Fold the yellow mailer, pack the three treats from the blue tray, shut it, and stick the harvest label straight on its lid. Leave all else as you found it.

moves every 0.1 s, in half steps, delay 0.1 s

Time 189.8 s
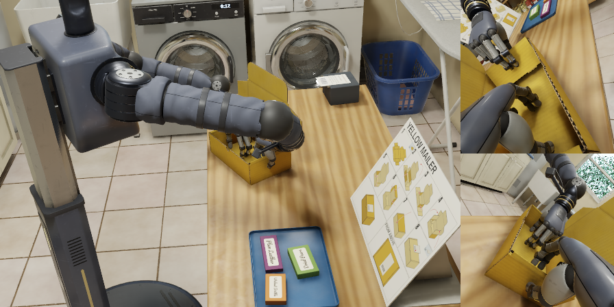C533 R507754631497596527453475585028t515526624i523569625m506569625r490540563l479539557e509665539 L486765665501600499444501583061t516494624i524418625m506419625r490460565l479461559e401702708

R501516501497502484500t501506499i500496500m500497500r500501498l500500498
R503520500t501507498i500495499m500496499r500500497l500501498
R503522500t501508498i499495499m500496499r500500497l501501498
R506526500499500499500t501508498l501501498
R506534498r500501498l500501498
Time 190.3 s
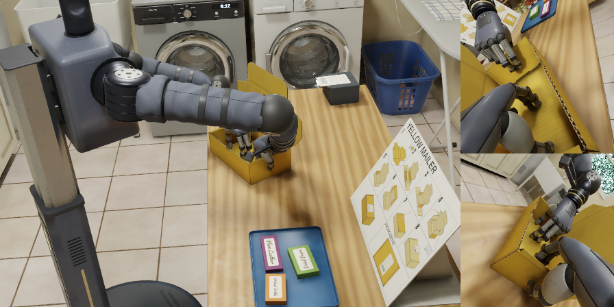C533 R508757631511597524453484587020t515530623i523565624m506565624r490541559l479540554e510663541 L486765665501600499444501583061t516494624i524418625m506419625r490460565l479461559e401701708

R506540498
R506546495r500501499
Rl500501499
R506544492i500498500
hold
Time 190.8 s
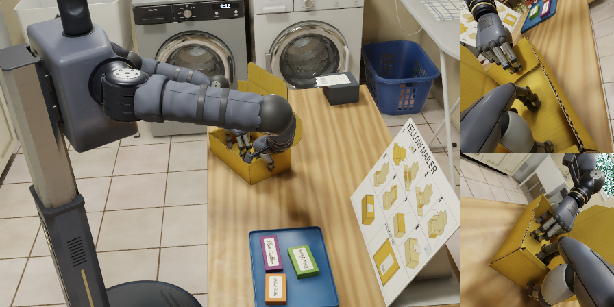C533 R508758631514596524452486586021t515528623i523564624m506564624r490544555l478542551e510664542 L485765665501600500444501583061t515493624i524417625m506417625r490460565l479461559e401702708

hold
R505542490499500508500t502519495i499493498m499494498r500499502l501499501
R506542489t502522494i499492498m499493498r500499503l501499502
R508540488t502523493i499491498m500493498
R509538486t502524492i499491497m500493497
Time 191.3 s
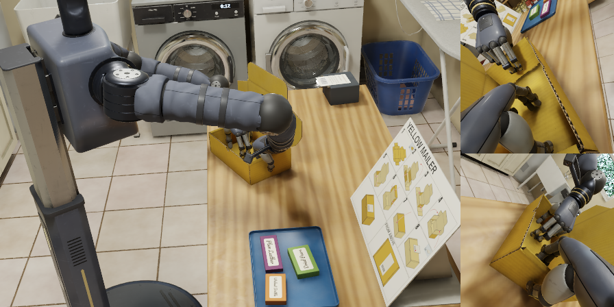C533 R508758631514596524451486586019t515529624i523563624m506563623r490544555l478541551e510664542 L485765665501600500444501583061t515493624i524417625m506417625r490460565l479461559e401702708

R509538486497500508500
R509536486t502524491i499490497m499492497
R509536486497502508500t503525491i499490497m500492497
R511534485t503528489i499488496m500489496
Rt503529489i499487496
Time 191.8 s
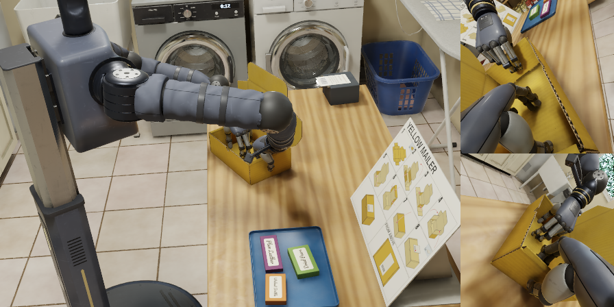C533 R508758631515596523450488586017t515531623i523563625m506562624r490544556l478541552e510662542 L485765665501600499444501583061t515492624i524417625m506417625r490460565l479461559e401702708

Rt503530488i499486495m499488495
Rt503530487i498486495m499488495
Rt504531486i498486495m499487494r500499500l500500499
hold
Rt504533485i498485495
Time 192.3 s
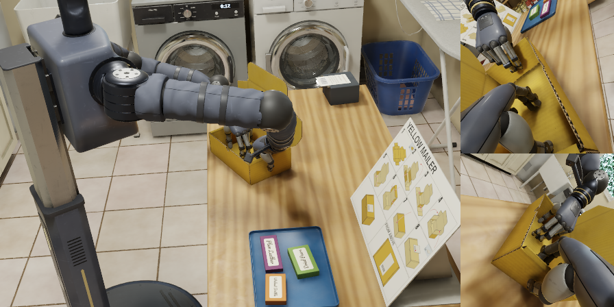C533 R508758631515596522450488586015t515532624i523562625m506561624r490544557l478541552e510662543 L485765665501600499444501583061t515492624i524417625m506417625r490460565l479461559e401702708

hold
R511532488t504534484i498484494m499486493
R511528488
R511526488
R511522488
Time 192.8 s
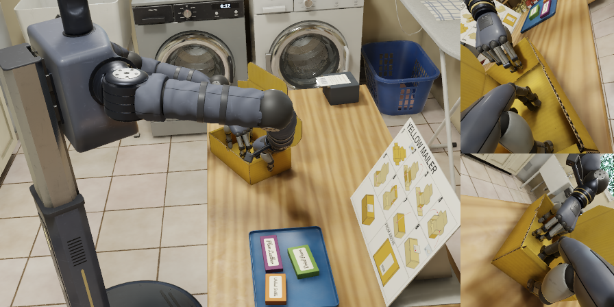C533 R508758630515596522450489586014t515532624i523561625m506561624r490544557l478541552e510662543 L485765665501600499444501583061t515492624i524417625m506417625r490460565l479461559e401702708

R511520488
R509520489
R509518489
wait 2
R509514489502504509500
R509512489504504510500
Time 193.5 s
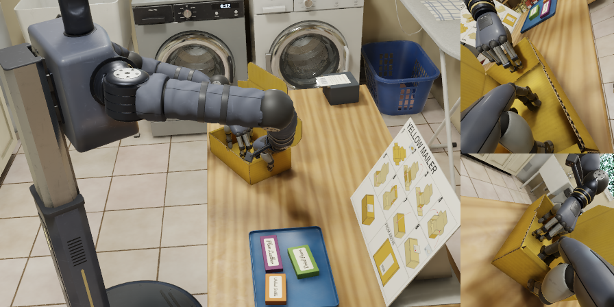C533 R508758630515597522450488586014t515532624i524561625m505561624r490545557l478541552e510662543 L486765665501600499444501583061t516493624i524417625m506417625r490460565l479461559e401702708

R509510489508502512500
R509508489512502513500
R509506489515502514500
R509506492513502512500
R509506492509502510500t505537483i497483493m500484493r500499499l500501499
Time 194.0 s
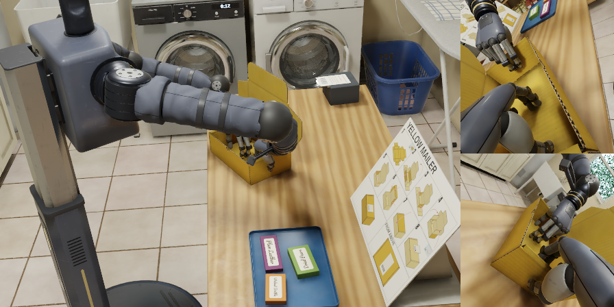C533 R508758630509595528451480585013t515533624i524561625m505561624r490545557l478541551e508667537 L486765665501600499444501583061t516493624i524417625m506418625r490460565l479461559e401701708

R507508493508502509500
R509508495
hold
Ri497483493m500483491
hold
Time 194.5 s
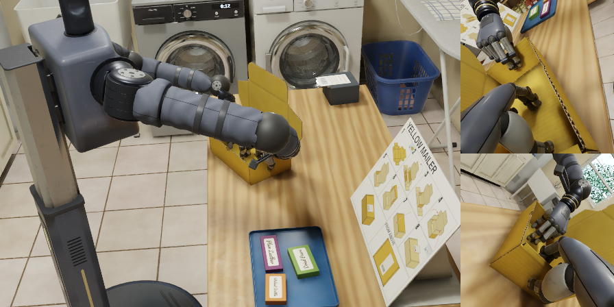C533 R508758630507594533451474583012t515533624i524560625m506561625r490545557l478542551e507671534 L486765665501600499444501583061t516493624i524417625m506418625r490460565l479461559e401701708

hold
hold
R506506498493502507500t504531486i498486495m496485493
R506504500484500506500t501514495i499494498m498494497r500499500
R505502503480500507500t500499500i500501500m501500500r500500501
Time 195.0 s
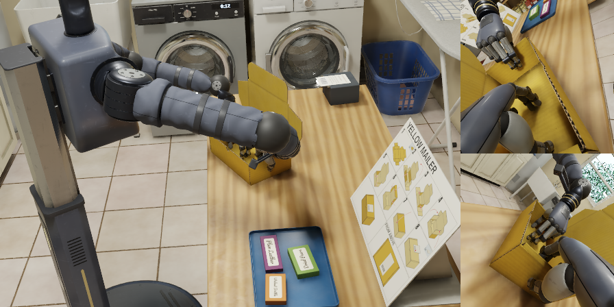C533 R508758630506595531452475584012t515534624i524560625m508560625r490545557l478542551e507669535 L486765665501600499444501583061t516493624i524417625m506418625r490460565l479461559e401702708

R504500504480500507500t501498500i500502500m502502500
R504500504473498508500t500497500i500502500m501502500
R505498506467498508500t500497500i500502500m501502500
R504498507463500506500m501501499
R504500507462500502500i499500499e498452579
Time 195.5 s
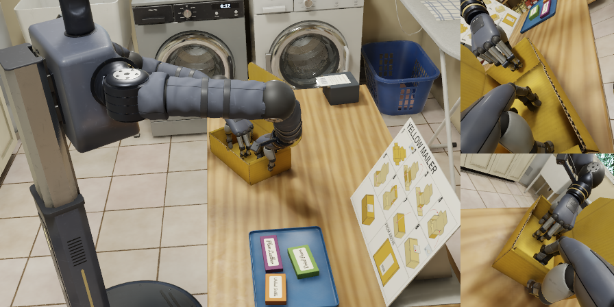C533 R508757630501600509452493587020t515530624i524565626m509565625r490545557l478542550e511657550 L486765665501600499444501583061t516493624i524417625m506418625r490460565l479461559e401702708

R504502507462500496500e494466575
R504504507464500492500e490470579
R501508507467500489500e484468581
R502514506470502487500i500498499m499498500e480474577
R502522506477502489500e482492556
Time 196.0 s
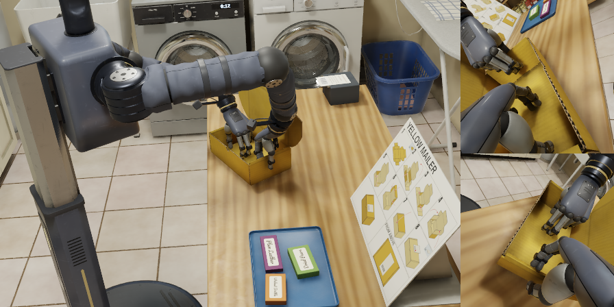C533 R508757630504598478452521585022t515529624i524566625m510566625r490545557l478542550e509646572 L486765665500600499444501583061t516493624i524417625m506418625r490460565l479461559e401701708

R504526504485500492500m499497500e489510533
R504528502e496520514
R504526499t501505499i500501501m497497500r500496508l501497509e501524501
R503520497497500500500t501509498m497497499r500496506l501497507e500514500
Rt501510498i500499500m497496499r500498503l501499504e500506497
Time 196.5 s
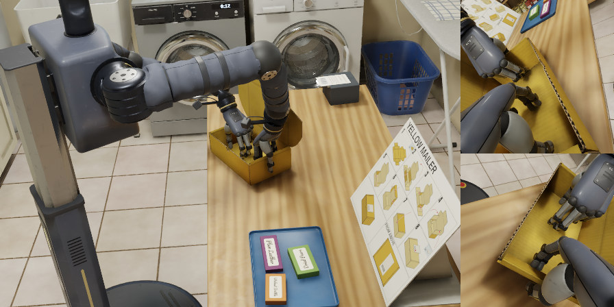C533 R508761631512593464455537581023t515528624i524565624m509567625r490543559l478541552e507648580 L486765665501600499444501583061t516493624i524417625m506418625r490460565l479461559e401701708

Ri499496499m499494498r500500498l500501499
Ri499495499m499493498r500500497l501501498
Rt501508498m499492498r500500497l500501498
Rt501509498i499495499
Rt501510497i499495498m500492497l500500499
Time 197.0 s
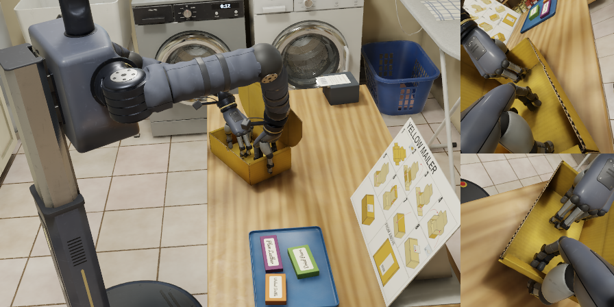C533 R508762630512592464455538581019t515532623i523565625m507567625r490541561l479540555e507649579 L486765665501600499444501583061t516493624i524417625m506418625r490460565l479461559e401702708

R504508502501500501500t501511497i499494498m500491497
R506506500504500502500t501511497e508512479
R506504498505500503500t501512497m499491497e509516468
R507504496507500505500t501514496i499493498m499490497e509516468
R507504496507500505500e508516466
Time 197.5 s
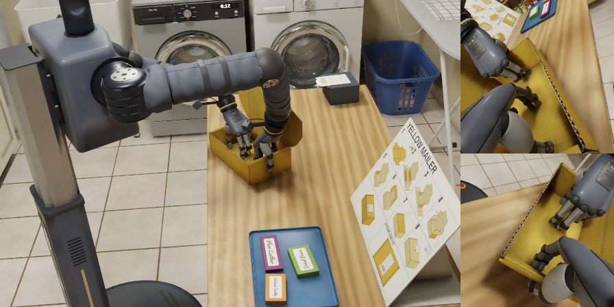C533 R508762630511594466454535582017t515533623i523564624m507566625r490542560l478540554e508651575 L486765665501600499444501583061t516493624i524417625m506418625r490460565l479461559e401701708

R507504496507502505500t501517495i499492498m499489496e507518472
Rt501518494i500492498r500500499e504510475
Rt501520493i500492497m499489495
Rt501521492i499491497m500489495l500500499
hold
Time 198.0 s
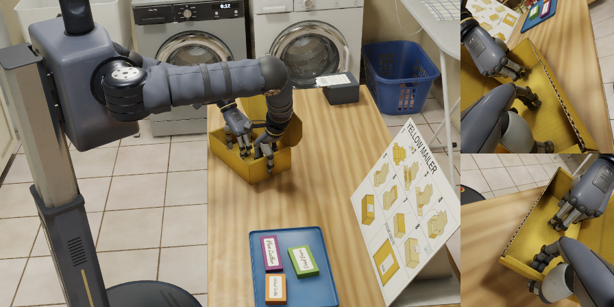C533 R508762630509595470453531583015t514533623i523562624m506564625r490543560l478540554e509653571 L486765665501600499444501583061t516493624i524417625m506417625r490460565l479461559e401701708

Rt501523491i499491497m499488495
hold
R507504496504502502500t502525490i499489496m499488495l501501499
R507504496505502503500
R507504496507502505500t502527489i498488496m499486494r500499498e506520473
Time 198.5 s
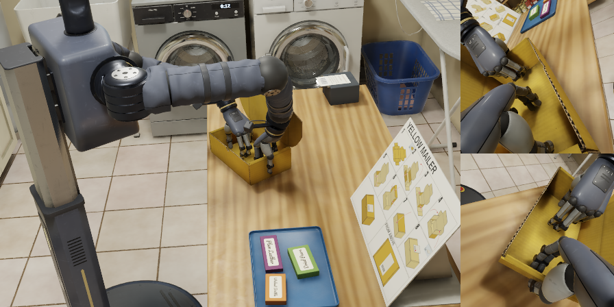C533 R508762630509595470453531583013t514534623i523561624m506563624r490544560l478541553e509654571 L486765665501600499444501583061t516493624i524417625m506418625r490460565l479461559e401701708

R509504495507502505500e505518466
Rt502530487r500499499l500500499e505520472
R509506495505502503500i499488495m499487494r500499499
Rt503531486r500499499
R509506498505504503500t503532485i498487495m499487494r500499499e502516475
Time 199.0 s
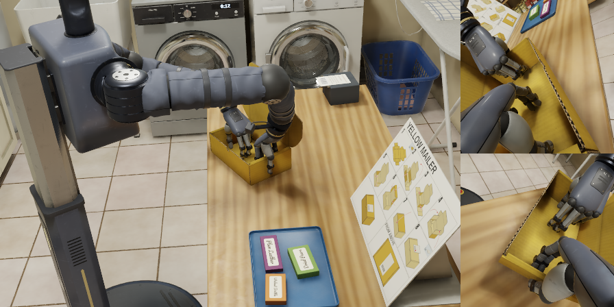C533 R508762630507596472453528584011t514534623i522559624m506561624r489544559l479541552e510657566 L486765665501600499444501583061t516492624i524417625m506417625r490460565l479461559e401702708

hold
Rt503533484m500487494r500499499
R510506496504502502500
hold
hold
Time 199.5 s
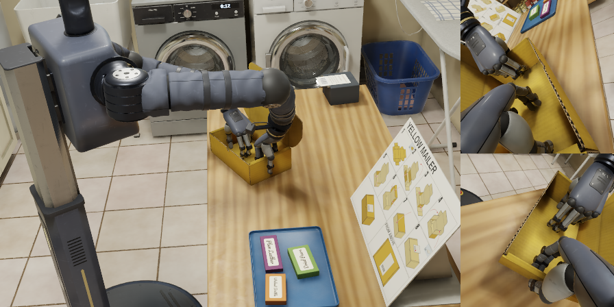C533 R508762630507596473452527584010t513534623i522558624m507560624r489546559l478541552e510658565 L486765665501600499444501583061t515492624i524416625m506417625r490460565l479461559e401701708

R507504496501504501500t502530487i499489495m499489495l500500499
R506502495t501522491i500493497m499493497r500499499e502506487
R504496496503504497500t500517494i500495498m499495498e503498479
R503488495505502493500t499513496i500497499m499497499e504488480
R504482496509500492500t499510497i499497499m499497499e505486472
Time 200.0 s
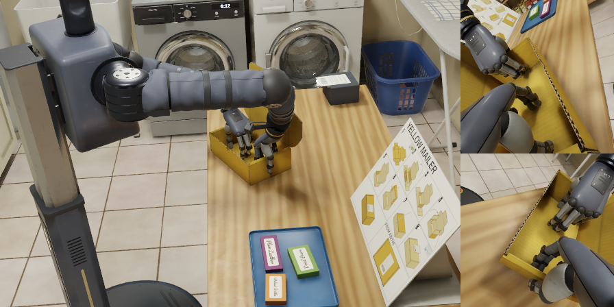C533 R508761629509596473453528584012t513534623i523560624m507562624r489546559l478542551e510658564 L486765665500600499444501583061t516492624i524416625m507417625r490460565l479461559e401702708

R504478499516498494500t499508498e505494461
R506480500527498497500t500506499i499496499m500497499e504508438
R506486498537498499500t501505499r500499499e501522419
R504492496540498500500t501506498m500496499r500499499e495532416
R501500499537498499500e488544420 L493530507
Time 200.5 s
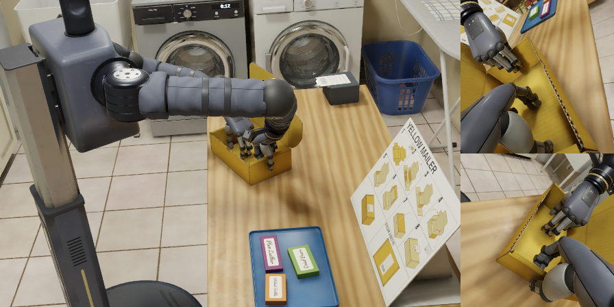C533 R508757629514599494453512587012t512535624i522561624m507562625r489545558l478541551e511659552 L486765664501600499444501583061t515492624i524417625m507417625r490460565l479461559e401702708

R501508501534500499500t501505499i500496499m500497499r500499499
R503516500528500499500r500499499
R503522500517500501500i500498500m500499500
R503526500507500502500l500500501
R503532500i500499500
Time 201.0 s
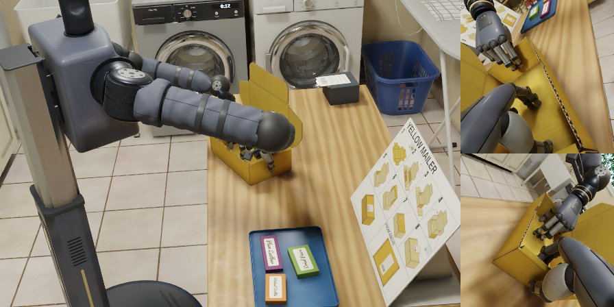C533 R508758629515597518452491587012t512533624i523559624m507560624r489544557l478541551e507670536 L486765664501600499444501583060t515491624i524417625m506416625r490460565l479461559e401701708

R503536500t503508498i501500500m499498499
R503540497
R502542496 L497532505
R503544495m500499500r500499502
R505544493497500508500
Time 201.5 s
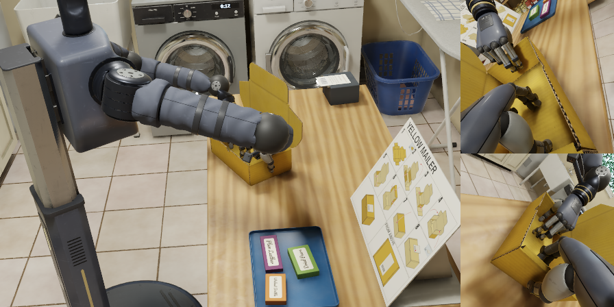C533 R508759630517596520452490587015t514530625i524560625m506560624r489543555l478541551e507672535 L486765665501600500444501583060t514490624i524417625m506415625r490460565l479461559e401701708

R502544493
hold
hold
R502534493495502510500t503519494i499496499m500495498r500499504l501499502
R503524492t504531488i498490496m499489495
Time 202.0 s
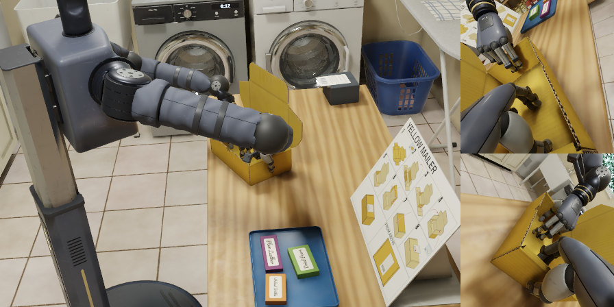C533 R508759630517596520452490587015t514530625i524560625m506560624r489543554l478541551e507672535 L486765665501600500444501583060t514490624i524417625m506415625r490460565l479461559e401702708

R503518492498502510500t506539481i497485494m499485492r500499502l501500500
R503512495501502510500
R503510495505502512500t506538481m499488493r500499500
R505508493508502512500i499490496m499489494l500501499
R505508493506502510500
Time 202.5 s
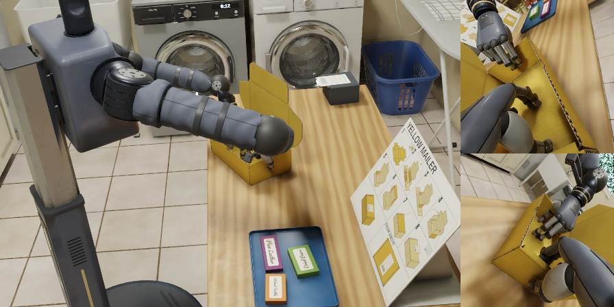C533 R508758629515596522452488587006t513534624i522555623m505555623r489544557l478541552e506672534 L486765665501600499444501583060t515490624i524417625m507415625r490460565l479461559e401702708

R506508495504502510500
R505508493504502510500m500488494r500499499
R505510493505502509500
R505510493i498489495
hold
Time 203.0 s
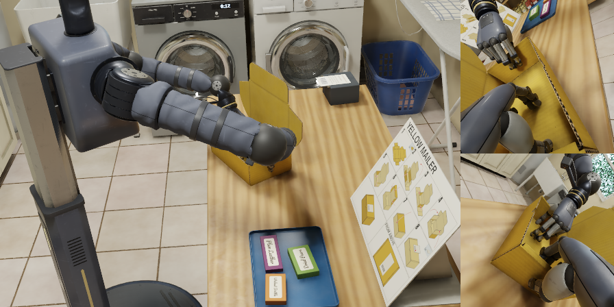C533 R509758629512596526452483586006t513534624i523555623m505556624r489545558l478542551e504676531 L486765665501600499444501583060t515490624i524417625m507415625r490460565l479461559e401701708

hold
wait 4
R503514497496504504500
R501520499491504502500
R501526499491502502500
R503532497494502502500
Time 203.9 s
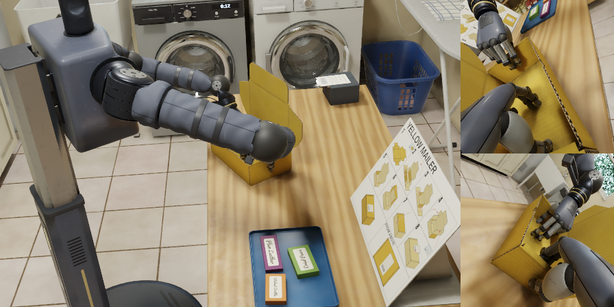C533 R509758629514596523453486587005t513535624i522554623m504555624r489545557l478542551e505674532 L486765665501600499444501583060t515490624i524417625m507415625r490460565l479461559e401701708

R503538497496502504500
R502542496
R502544496r501499499
R502548496
hold
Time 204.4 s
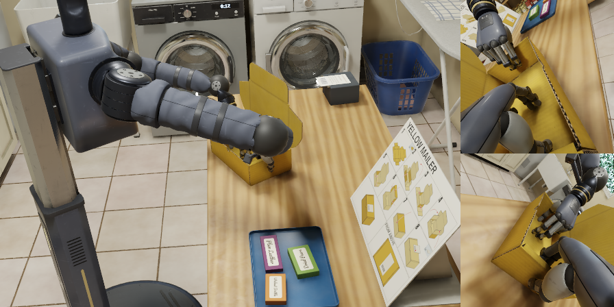C533 R509758629517596521452489587004t514534624i522553622m505553623r489545557l478542551e506672534 L486765665501600500444501583060t514490624i524417625m506415625r490460565l479461559e401701708

hold
R502548496
hold
hold
R502548493t505531487i500495498m501494496
Rt503524491i500499499m501497498r500499499
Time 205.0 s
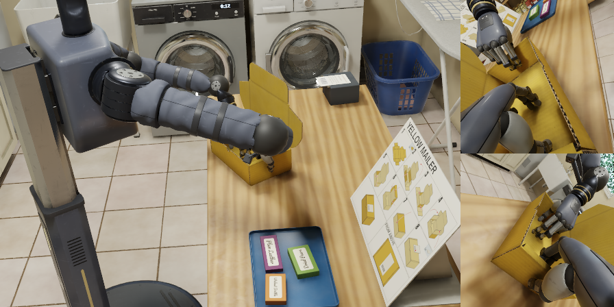C533 R509759629517596521452489587004t514534624i522552622m505553623r490545556l478542551e506672534 L486765665501600500444501583060t514490624i524417625m506415625r490460565l479461559e401702708

Rt503520493i500501500m501499499
Rt502517495i500502501m500500499
Rt502515496i501502501m500501500
Rt502513496i501502501
R502548493t502512497i500502501m500500501
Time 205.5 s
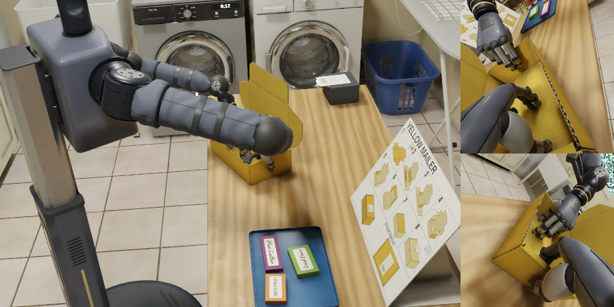C533 R509759629517596521452489587008t514533625i523555624m506556623r490544556l478542551e506672534 L486765665501600500444501583059t514490624i524417625m506415625r490460565l479461559e401702708

Rt502512497m500500501r500499500
Rt502511497i500502500m500501500
hold
R502544493t502511497m500501500
R502534493495500510500t501502499i501508502m500508502r500499502l500499501
R502522493492500509500t501485501i501522503m501523503r500497504l501498505
R502512496491502511500t501473500i501529501m500528502r500498506
